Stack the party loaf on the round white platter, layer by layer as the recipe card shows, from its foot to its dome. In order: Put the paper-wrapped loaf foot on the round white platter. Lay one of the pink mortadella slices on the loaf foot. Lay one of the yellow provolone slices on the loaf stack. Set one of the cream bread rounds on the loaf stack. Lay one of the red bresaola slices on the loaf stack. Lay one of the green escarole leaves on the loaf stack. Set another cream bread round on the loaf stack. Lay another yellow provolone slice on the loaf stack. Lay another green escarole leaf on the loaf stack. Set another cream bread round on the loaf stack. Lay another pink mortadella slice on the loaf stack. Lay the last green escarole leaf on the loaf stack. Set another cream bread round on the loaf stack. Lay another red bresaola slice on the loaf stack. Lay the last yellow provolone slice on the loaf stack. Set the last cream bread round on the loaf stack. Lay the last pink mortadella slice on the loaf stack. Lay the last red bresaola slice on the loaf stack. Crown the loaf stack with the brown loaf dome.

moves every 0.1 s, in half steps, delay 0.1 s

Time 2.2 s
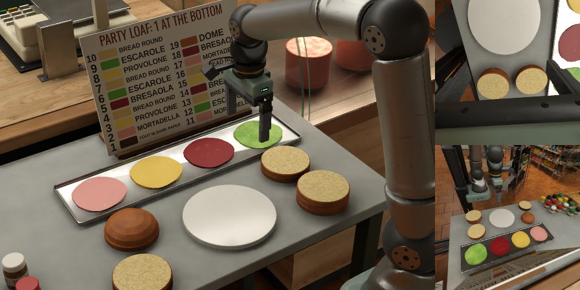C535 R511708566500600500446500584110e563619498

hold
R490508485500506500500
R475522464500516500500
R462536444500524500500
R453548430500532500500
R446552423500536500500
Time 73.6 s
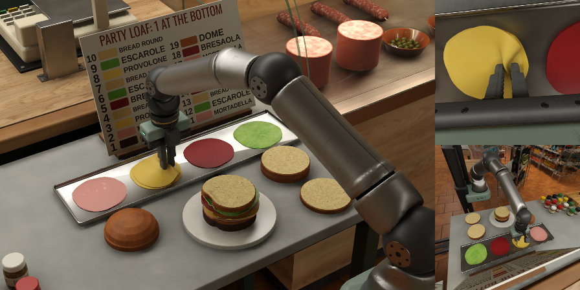C535 R464762603500600501584500554005e522667544

R500498500500500500497
hold
R500500500
R500500500500500500509
hold
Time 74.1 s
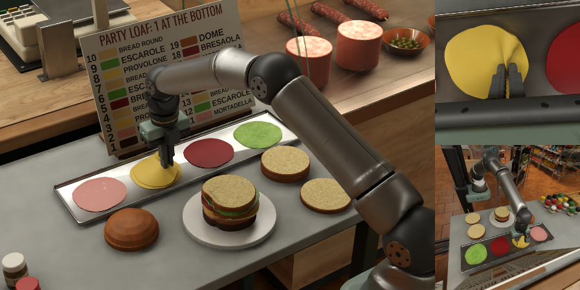C535 R464761603500600500584500554004e522667544

hold
R499484498
R498464497
R491442494
R484428491
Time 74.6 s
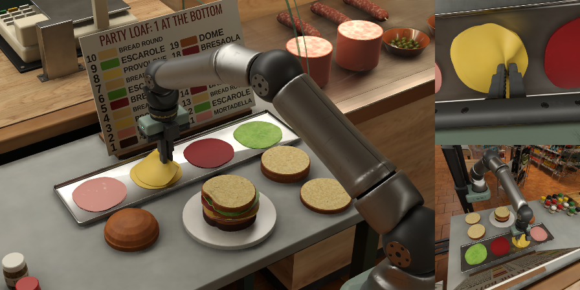C535 R463754603500600501584500554005e523664542

R488412486e511470488
R502406482
R536420475
R566442465
R585456462
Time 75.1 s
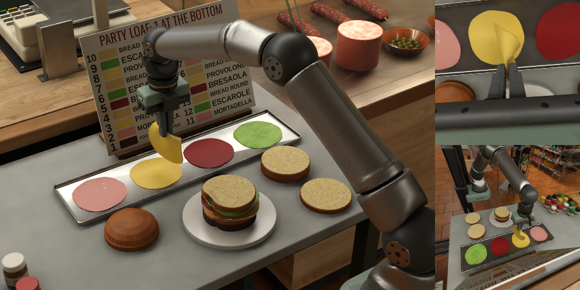C535 R469732596500600501584500554005e532648535

R591464460
R595468458
R595470458
R593472459
R594476461
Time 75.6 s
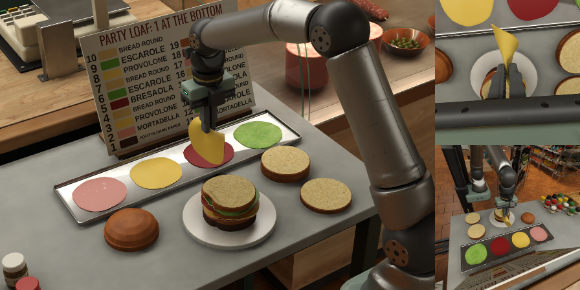C535 R495723585499600501584500554005e550629521

R594484461
R591494460
R579502463
R565508471
R550510478
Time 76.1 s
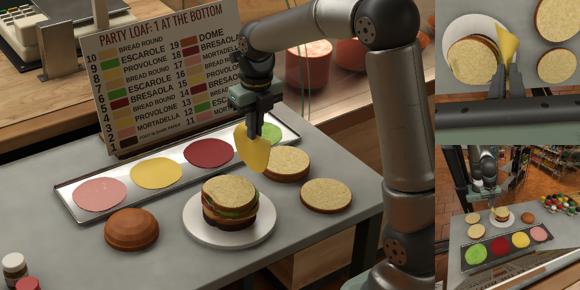C535 R517722575499600501584500554005e562622510

R538510484
R519506492
R506502498
hold
hold
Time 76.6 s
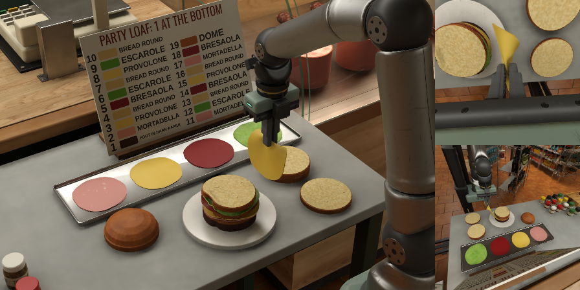C535 R523723572500600500584500554005e566620506

hold
hold
R497500499501500497500
R484506491506500491500
R472514483510500483500
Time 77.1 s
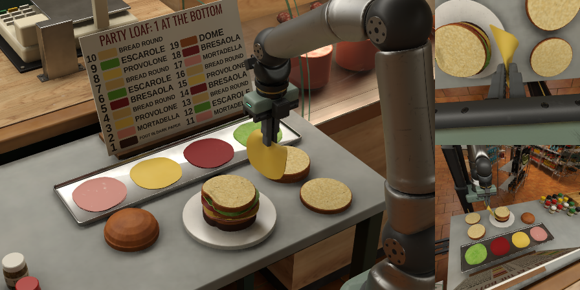C535 R523723572502600501584498553005e566620506

R463518477515500475500
R459520475516500474500
R457522471516500474500
R455524470514500478500e453516510
R453528469509500484500e456518513
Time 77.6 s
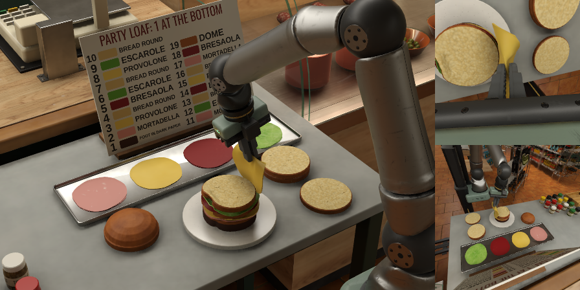C535 R512729565524596515581472551005e556622506

R454532471504500492500
R458534473
R465532477
R474526484
R482520488500500500531
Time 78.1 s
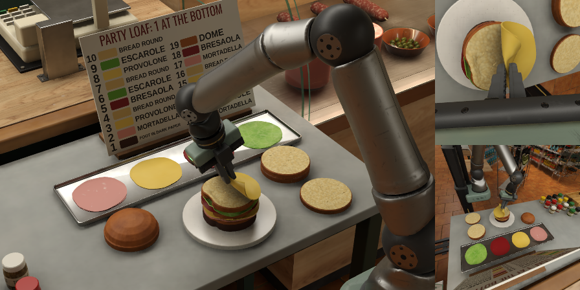C535 R500738558529594518579466550005e544627509

R487510492
R488500493
R492498496
hold
hold
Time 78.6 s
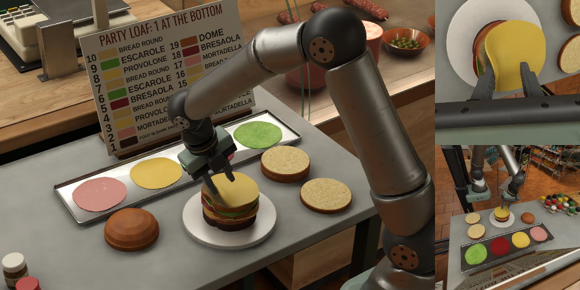C535 R498739556529594518579466550036e542628509

hold
R494474502
R491452511499500503500
R501466545497500507500
R515492579494500509500
R522512596492500510500
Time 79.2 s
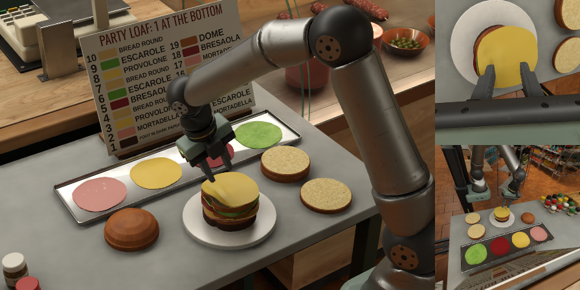C535 R497733561527595518580468550036e545627509

R524522597492500510500
R523526598495500511500e504524563
R522528596495500511500
R523530595495500511500
R521530595495500511500
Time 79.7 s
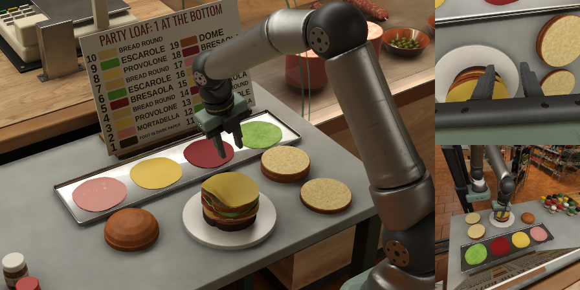C535 R503738588517598511583479552036e545633525

R522528596493500512500
R523530595493500512500
R523530595495500511500
R522528594495500511500
R521528592494500509500
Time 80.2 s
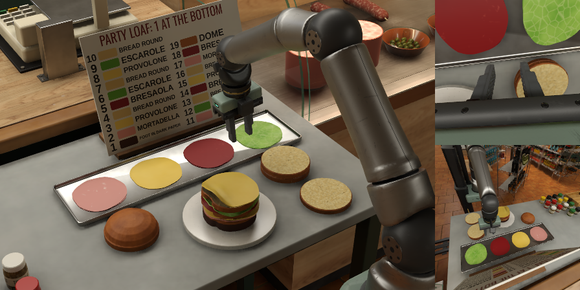C535 R510747617507600504584492553036e549649548

R520526583496500508500
R514520563497500507500
R510512544499500506500
R506506523
hold
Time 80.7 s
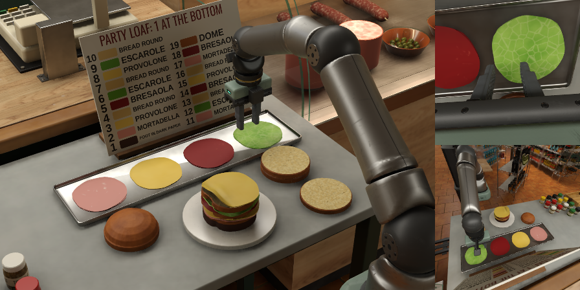C535 R514753635500600500585500553036e551661559

hold
R500518500500500500500
R500536500
R500540500e503518512
R500532500
